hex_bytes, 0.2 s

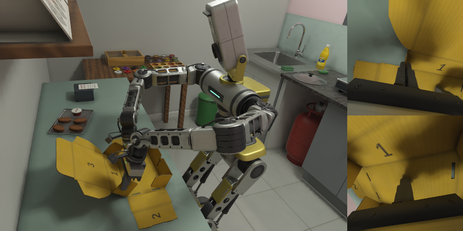R -120 727 811, 12 93 -34, -34 36 87, 0. L -129 680 661, -29 95 -10, -36 -1 93, 3. Base. Camera 742, 4 49 87, 100 -7 0

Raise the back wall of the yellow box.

800800800800800800FFF7498007D780287F807F65800800800
